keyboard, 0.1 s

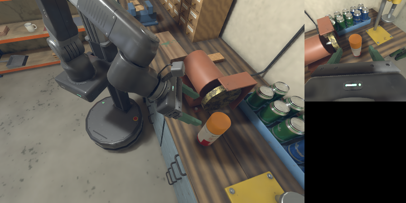R 125 351 218, 83 55 -10, -12 0 -99, 84. Camera 580, -1 82 57, 100 1 0

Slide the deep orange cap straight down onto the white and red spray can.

esc
